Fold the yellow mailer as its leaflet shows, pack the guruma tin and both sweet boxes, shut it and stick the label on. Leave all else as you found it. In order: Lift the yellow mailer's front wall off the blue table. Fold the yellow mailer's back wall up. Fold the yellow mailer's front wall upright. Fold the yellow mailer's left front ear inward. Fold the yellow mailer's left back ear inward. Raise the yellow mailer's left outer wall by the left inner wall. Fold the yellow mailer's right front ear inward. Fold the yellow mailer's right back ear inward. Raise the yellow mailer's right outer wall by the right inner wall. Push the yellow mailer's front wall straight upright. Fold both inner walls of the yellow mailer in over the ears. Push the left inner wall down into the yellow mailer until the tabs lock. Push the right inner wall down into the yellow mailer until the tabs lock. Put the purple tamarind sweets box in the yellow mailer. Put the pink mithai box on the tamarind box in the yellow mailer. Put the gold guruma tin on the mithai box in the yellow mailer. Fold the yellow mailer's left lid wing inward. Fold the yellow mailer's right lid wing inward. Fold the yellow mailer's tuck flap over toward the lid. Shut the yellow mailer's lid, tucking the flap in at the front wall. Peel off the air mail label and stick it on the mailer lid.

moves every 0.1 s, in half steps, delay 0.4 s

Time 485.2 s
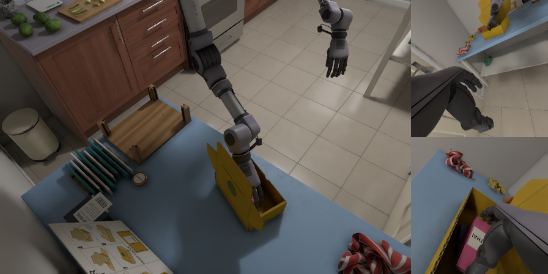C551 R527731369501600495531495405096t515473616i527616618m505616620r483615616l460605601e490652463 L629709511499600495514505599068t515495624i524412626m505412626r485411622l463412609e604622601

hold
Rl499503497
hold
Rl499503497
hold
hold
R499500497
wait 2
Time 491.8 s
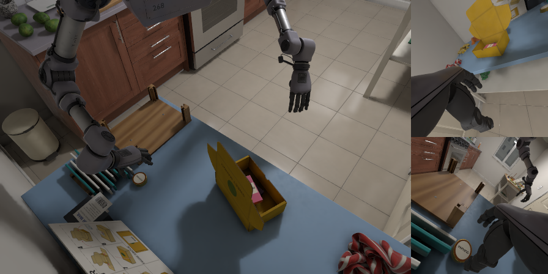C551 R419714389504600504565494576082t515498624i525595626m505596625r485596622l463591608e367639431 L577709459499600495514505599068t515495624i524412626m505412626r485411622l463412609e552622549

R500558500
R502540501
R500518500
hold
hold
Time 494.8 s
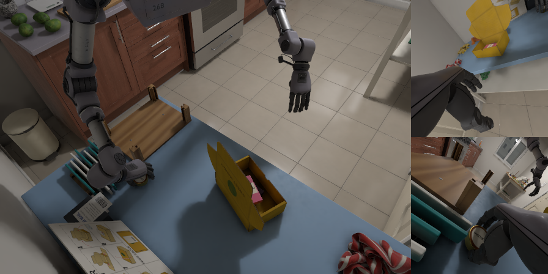C551 R419735388504600504565494576052t515514624i524580626m505581626r487575622l466576610e382648431 L577709458499600495514505599068t515495624i524412626m505412626r485411622l463412609e552622549

R502462501
R502488501
hold
hold
L462490485492512502500
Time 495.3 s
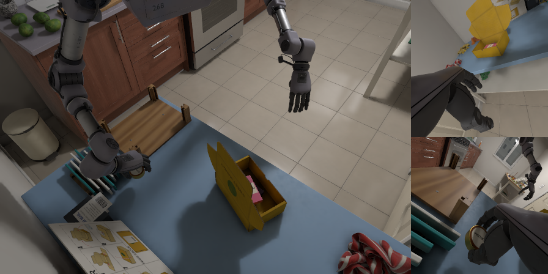C551 R419720388503600504565495576052t515514624i524580626m505581626r487575622l466576610e371642432 L577709458499600495514505599068t515495624i524412626m505412626r485411622l463412609e552622549

L424482472484524507500
L409480466482528511500
L412478465481530510500
L410476464481530510500
L412478465482528508500
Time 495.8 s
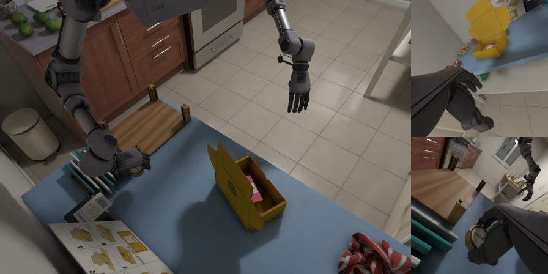C551 R419718389503600504565495576052t515514624i524580626m505581626r487575622l466576610e370641431 L574708457499600492517508598068t515495624i524412626m505412626r485411622l463412609e551623549

L412480465482528508500
L413480463481530510500
L413478463482530511500
L418480466483528509500
L450488478489516507500
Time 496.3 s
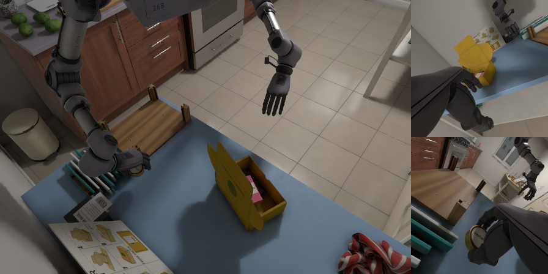C551 R419718388503600504565495576052t515514624i524580626m505581626r487575622l466576610e370642431 L549702447487596477541526587068t515495624i524412626m505412626r485411622l463412609e540630547

L483496493
R502500501 L500498500500502500500
hold
hold
B500501500
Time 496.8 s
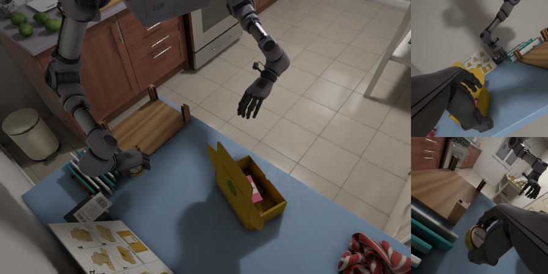C551 R419718388503600504565495576052t515514624i524580626m505581626r487575622l466576610e370642431 L527697438473591467558542570068t515495624i524412626m505412626r485411622l463412609e525640540

B500504497
B502510492
B503517487
B505524482
B506530477
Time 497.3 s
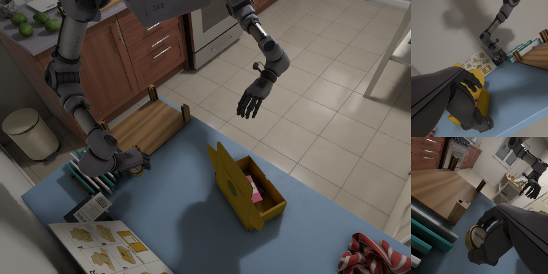C551 R419718388503600504565495576052t515514624i524580626m505581626r487575622l466576610e370641431 L527696438473591467558542570068t515495624i524412626m505412626r485411622l463412609e525641539

B508537472
L502500501 B509543467
B510548463
B511552459
B513556456
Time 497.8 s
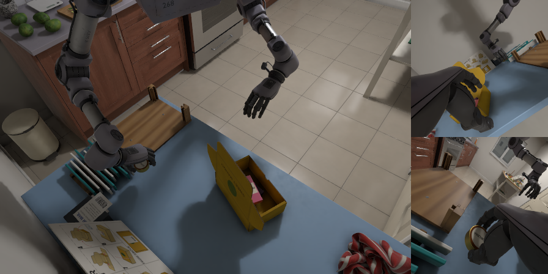C551 R424718394504600504569495572052t515514624i524580626m505581626r487575622l466576610e378641440 L535697438471591469562542566068t515495624i524412626m505412626r485411622l463412609e539641539

B514560453
B514564450
B515566449
B516568447
B516568447
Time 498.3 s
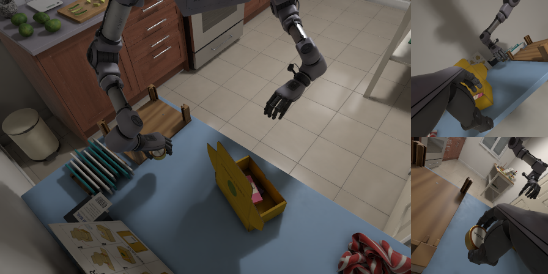C551 R441718409504600503579495561052t515514624i524580626m505581626r487575622l466576610e401641460 L556697435467591474571542556068t515495624i524412626m505412626r485411622l463412609e575641535

Rt502510499m500495499 B516569446
B516568447
B516569446
B515566448
B514563451
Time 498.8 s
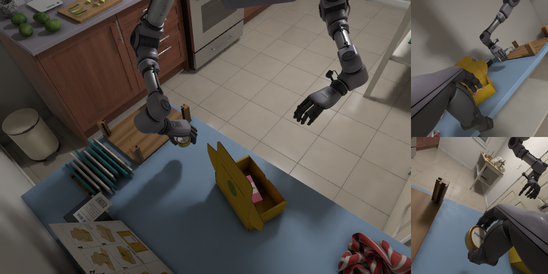C551 R465718424505600502590495544052t515514624i524580626m505581626r487575622l466576610e437641482 L584697426463591481581542541068t515495624i524412626m505412626r485411622l463412609e622641520

B514562452
B513557455
B512552459
B510547463
B509542467
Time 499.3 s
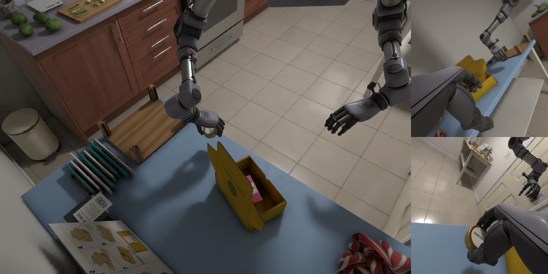C551 R492718433505600501597495525052t516514624i524580626m505581625r487575622l466576610e477641497 L609697413459591489587542524068t515495624i524412626m505412626r485411622l463412609e666641497

B508538471
Rt499510499 B506531477
B504525481
B503517486
B502511491
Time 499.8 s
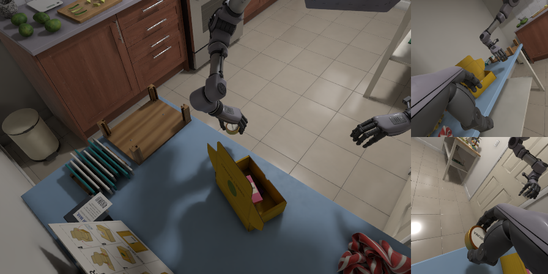C551 R515718437505600501599495510052t516514624i524580626m505581625r487575622l466576610e509641502 L627697398458591495590542510068t515495624i524412626m505412626r485411622l463412609e695641473

hold
hold
hold
hold
hold
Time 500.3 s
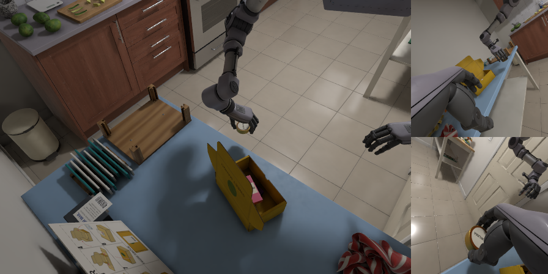C551 R525718437505600500600495503052t515514624i524580626m505581625r487575622l466576610e523641503 L634696391458591498591542504068t515495624i524412626m505412626r485411622l463412609e707641462

R501482458500522500500
R503466417500546500500
R502466399500554500500t502510499
R504474398500556500500
R505478396498558501500
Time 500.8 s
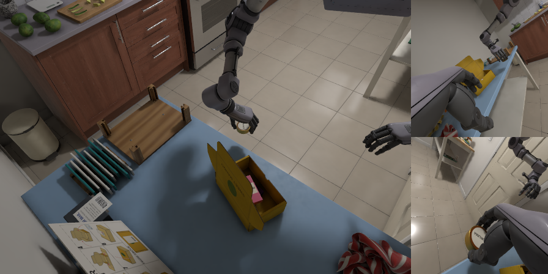C551 R525718437505600500600495503052t514514624i524580626m505581625r487575622l466576610e523641503 L634697391458591498591542504068t515495624i524412626m505412626r485411622l463412609e707641462

R505482396498556501500
R503488394500556500500
R504490392500558500500
R504494392498560501500
R505500396498558501500
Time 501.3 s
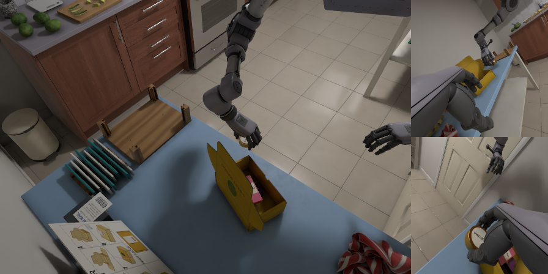C551 R526711412504600498590495456052t516514624i524580626m505581625r487575622l466576610e525646495 L634697391458591498591542504068t515495624i524412626m505412626r485411622l463412609e707641462

R505508396499558503500
R504518405499552503500
R504540438499534503500
R502556479
R501558502
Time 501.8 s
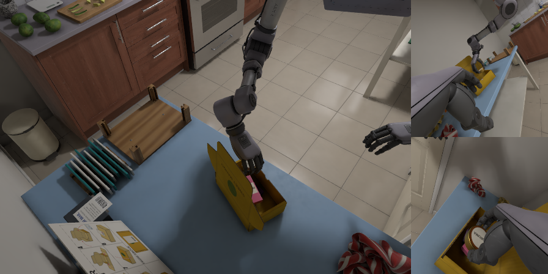C551 R527708382504600496554495416052t516514624i524580626m505581625r487575622l466576610e541655477 L634697392458591498591542504068t515495624i524412626m505412626r485411622l463412609e707641462

R501550502
R500538500500500500500
R501526502t500507499i500496499m500496499
R499514503t500503500i500499500m500499500
Rt500499500i500501500m500501500
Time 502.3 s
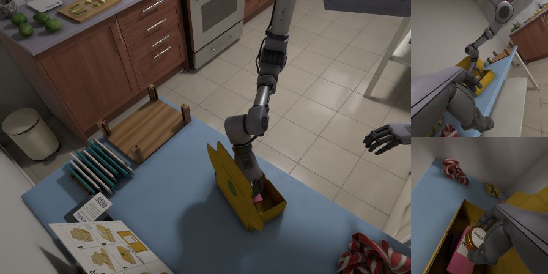C551 R527719369502600495530495405052t516514624i524580626m505581625r487575622l466576610e551657464 L634697392458591498591542504068t515495624i524412626m505412626r485411622l463412609e707641462

R500500500r500501500l500501500
Ri500501500m500501500r500502500l500502500
Rt500499500i500501500m500501500r500502500
Rt500497500i500503500m500503500r500504500l499503500
Rt500493500i501506500m500506500r499508500l498509500
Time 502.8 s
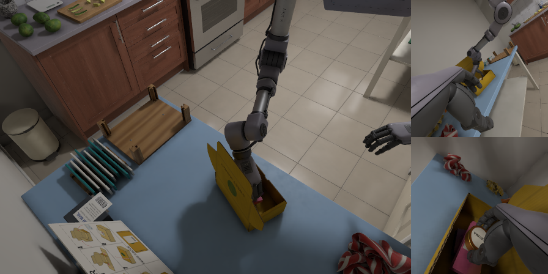C551 R527725369502600495531495405055t515512624i524581625m505582625r487575622l466576610e551657463 L634697391458591498591542504068t515495624i524412626m505412626r485411622l463412609e707641462

Rt500493500i501506500m500506500r499512500l498510500
hold
Rl499503499
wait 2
Rl500500501
Rt500501500
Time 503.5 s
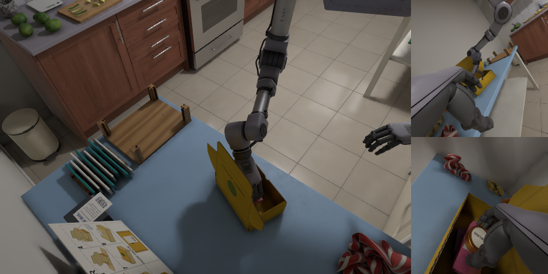C551 R527725369502600495531495405069t515505624i524588625m505589625r486588622l463588609e551657463 L634697391458591498591542504068t515495624i524412626m505412626r485411622l463412609e707641462

hold
hold
Rl500502499
hold
hold
R500468500t500499500i500501500r500501500
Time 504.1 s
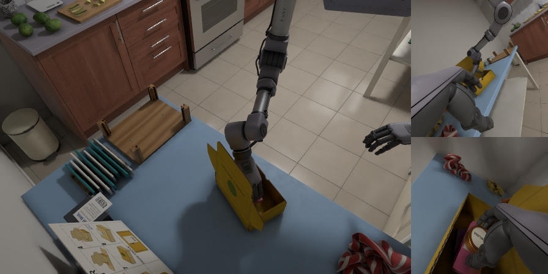C551 R527725369502600495531495405069t515505624i524589625m505589625r485589622l464587610e551657463 L634697391458591498591542504068t515495624i524412626m505412626r485411622l463412609e707641462

R500436500t500498500i500502500m500501500r500502500l499505499
R500428500
R500432500m500501500
R500458500
hold
R500500500
hold
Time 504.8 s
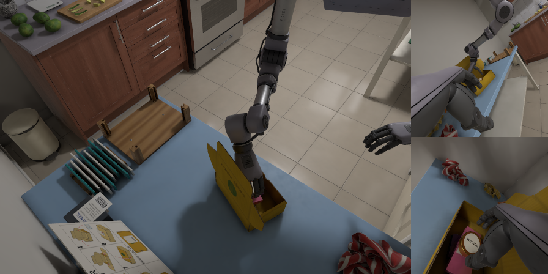C551 R527715369502600495530495405072t515503624i524590625m505590625r485591622l463589609e552657465 L634697391458591498591542504068t515495624i524412626m505412626r485411622l463412609e707641462

hold
Rt500498500i500502500m500501500
Rt500494500i501507500m500505500r500503500l500501500
Rt500489500i501512500m500511501r499508501l499504498
Rt500488499i501512499m500513500r499511500l498508497
Rt500492498m500510499r499509500
Rt500496499r499507499l499506497
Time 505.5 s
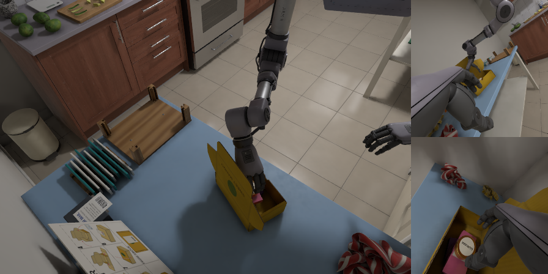C551 R527709369502600495530495405074t515502624i525592625m505591625r485591622l463591608e551657466 L634697391458591498591542504068t515495624i524412626m505412626r485411622l463412609e707641462

Rl499506497
Rm500501500l499506497
R506500505498496501500t500506501i500498500m500498500r500498500l501497502
R538496528493482498500t500510501i500495501m500494500r501494500l502491504
R571494553486468494500t500511501i499493501m500491500r501491500
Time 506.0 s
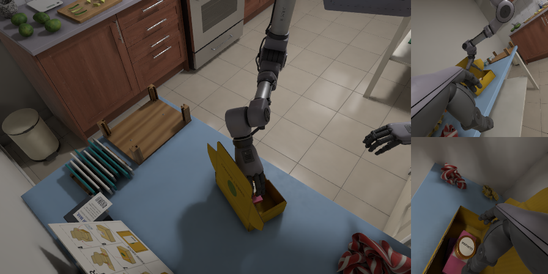C551 R527709369502600495530495405096t515488623i526605625m505606625r484605622l462596606e551657466 L634697391458591498591542504068t515495624i524412626m505412626r485411622l463412609e707641462

R588494567483462493500t500510500i499491500m500490500r501490500l501494503
R587494563483462493500t500510500i499490500m500489500r501490500l502493502
R588492560483460493500t500511500i499490500m500489500r501490500l502491501
R589492564483458493500t500511500i499490500m500489500r501490500l502491500
R587494565482460491500t500511500i499490500m500489500r501490500l501493499
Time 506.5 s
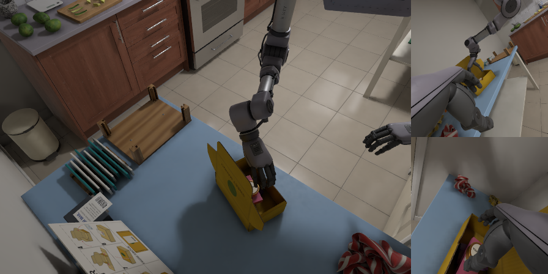C551 R538708377505599488546487412084t515499624i525598626m505598625r485598622l463592608e554657473 L634697392458591498591542504068t515495624i524412626m505412626r485411622l463412609e707641462

R589494564481460491500t500510500i499490500m500489500r501489500l501493499
R589494562483460493500t500503500i499490500m500494500r501494500l501497500
R581492558485462492500t500502500i500495500m500495500r500495500l501497500
R551494536490476495500t500499500i500499500m500500501r500496500
R517500514t500504499i500498499m500499500
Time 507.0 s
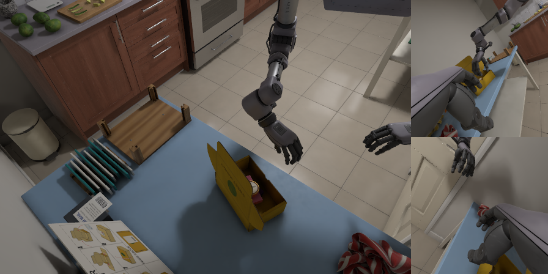C551 R562706394518595476573471438050t515516624i524581626m505580625r486581622l466577610e564654490 L634697391458591498591542504068t515495624i524412626m505412626r485411622l463412609e707641462

R502500499499498498500t500501500i500498500m500499500r500499500
Ri500499500
Rt500504500i500498500m500498500
Rt500501500i500499500 B500500499
Rt500503500i500498500 B504499493
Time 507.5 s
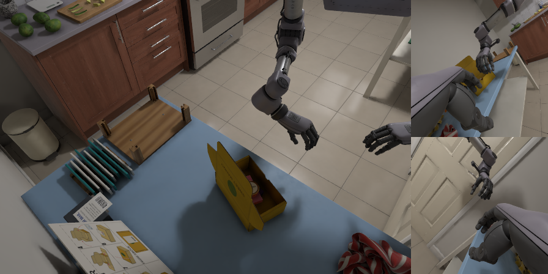C551 R576704403527592472583463459039t515520624i523574625m505575625r487573622l466573609e573651496 L634696391458591498591542504068t515495624i524412626m505412626r485411622l463412609e707641462

Rt500499500i500501500 B512498480
Ri500501500 B520497466
R499500496 B527496454
B533494443
B537493434
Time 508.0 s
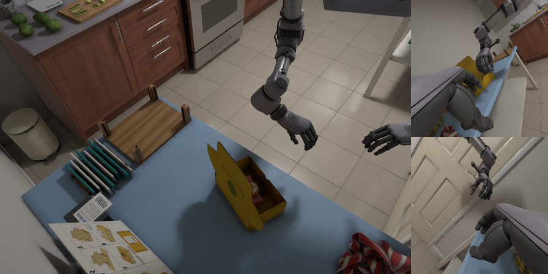C551 R575705403527592471582463457035t515522624i523572625m505573625r487573622l466573609e572651496 L633697391458591499591542503068t515495624i524412626m505412626r485411622l463412609e707641460

B539492430
B540492428
B541492428
B539493432
B534494440
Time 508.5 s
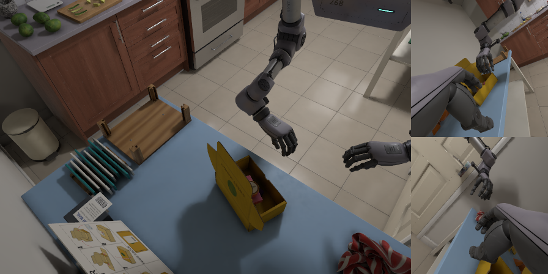C551 R555705397520592466572463442037t515521624i523573625m505573625r487573622l466573609e572651489 L609696373458591507589542484068t515495624i524412626m505412626r485411622l463412609e697641429

B530494447
B524495458
B516497472
B508499486
hold
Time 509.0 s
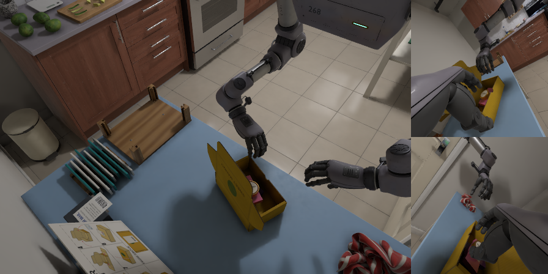C551 R530705396511592462555463425037t515521624i523573625m505573625r487573622l466573609e569651481 L576697359462591518582542462068t515495624i524412626m505412626r485411622l463412609e675641390

hold
hold
hold
hold
R500504500 L497500495
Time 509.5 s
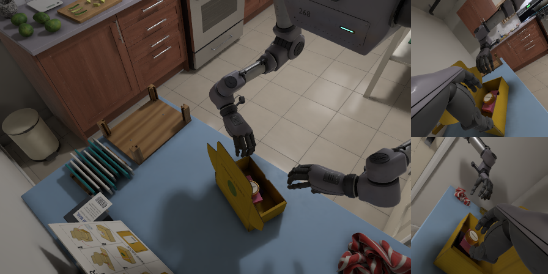C551 R523705397508592462549463421037t515521624i523573625m505573625r487573622l466573609e568651478 L565697357463591520579542456068t515495624i524412626m505412626r485411622l463412609e664641378

R500528503 L480496462498506499500t500496500i500503500m500504500r500503500l501504500
R499550504 L465488427497512500500t500493500i499507500m500507500r501507500l501507500
R496536502 L454468415499514502500t500490500i499510500m500510500r501510500l502509500
R499514502 L452450424500512503500t500489500i499510500m500511500r501511500l502509500
L449440434502512504500t500489500i499510500m500511500r501510500l502509500
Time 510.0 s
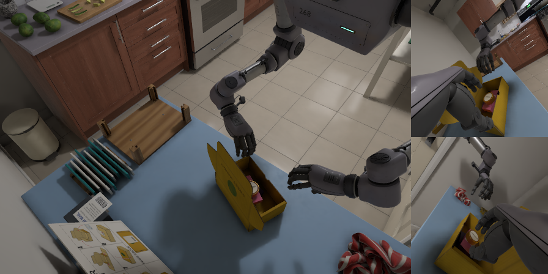C551 R523706397508592462549463421037t515521624i523573625m505573625r487573622l466573609e568651478 L565697356463591520579542456068t515495624i524412626m505412626r486412622l463412609e664641378

L445436442503514508500t500490500i499511500m500511500r501510500l502510500
L438436443505514512500t500490500i499511500m500510500r501511500l502510500
L434444448507514514500t500490500i499508500m500506500r501511500l502509500
L426460451508516518500t500491500i499506500m500506500r500506500l501505500
L417482455509516521500t500496500i500504500m500505500r500503500l501503500
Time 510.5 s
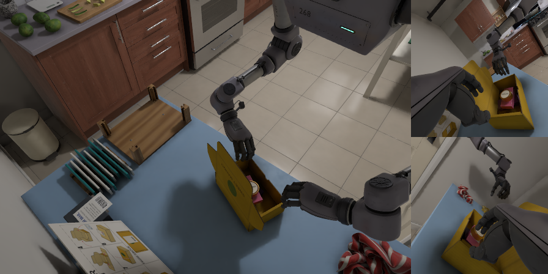C551 R523712398508592462549463421037t515521624i523573625m505573625r487573622l466573609e565652479 L552685335464590525572544446037t515480625i523427626m505428626r487427622l467427610e652645356

L422520464509516521500t500499499i500503499m500502499
L433558474509514521500t500494498i500505499m500503499
L449584485507510517500t500499500i500501500m500501500
L465596491504506511500
L478592494502504507500i500498500m500499500
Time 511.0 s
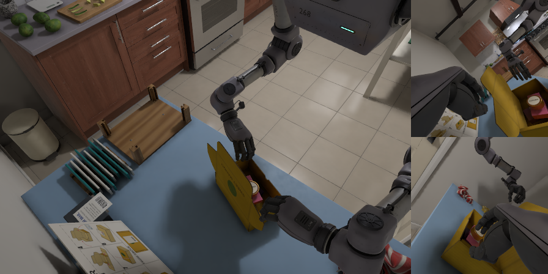C551 R522712398508592462549463421037t515521624i523573625m505573625r487573622l466573609e566652479 L531674322454581537555558440014t515468625i522438626m505439626r488438622l469438610e627648342

R500500500 L488582495502502504500i500499500
L491566498500502503500
L497536500
L500512500
hold
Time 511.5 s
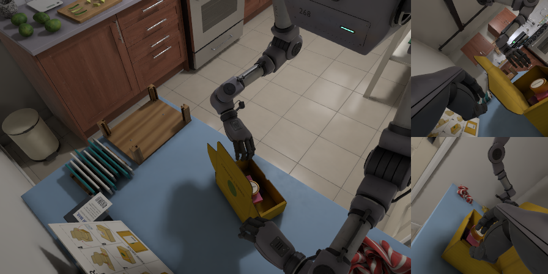C551 R523712398508592462549463421037t515521624i523573625m505573625r487573622l466573609e566652479 L520696319447572545541568440012t515467624i522440625m505440625r488439622l469438610e601646337

hold
hold
hold
L502500501
hold
hold
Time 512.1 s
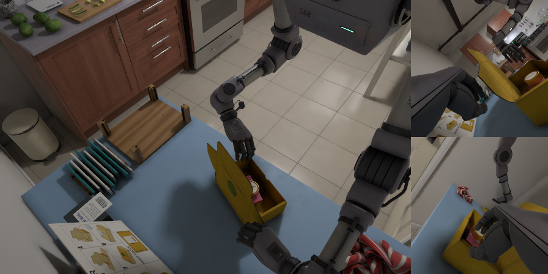C551 R522712398508592462549463421037t515521624i523573625m505573625r487573622l466573609e565652479 L519703319447571546540569439012t515467624i522439625m505439625r488439622l469438610e592641333

hold
R497522500t500501500i500499500r500499500 L504500501
R496542502t500507499i500497499m500498499r500497500l501498500 L507502504
R497544500t500502500i500497500m500497500 L509502505
R496540499t500506499i500497500m500498500r500496500l501496500 L509500505
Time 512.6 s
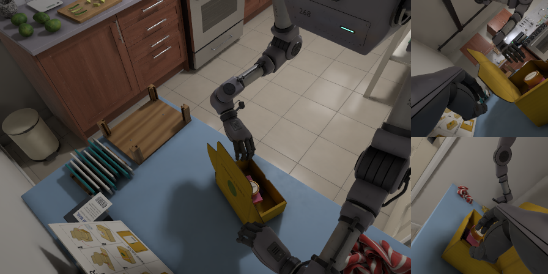C551 R522712398508592462549463421037t515521624i523573625m505573625r487573622l466573609e565652479 L519703319447572546540569439012t515467624i522439625m505439625r488439622l469438610e592642333

R496538499t500499501i500501501m500500501r500499500l500499500 L507500504
R497534500t500502500i500498500m500497500r500496500l501497500 L507500504
R498520499t500502501i500495500m500495500r500495500l501495500 L507500504
R498508499t500504500m500495500 L507500504
R500504500t500504500i500495500m500495500r500495500l501495500
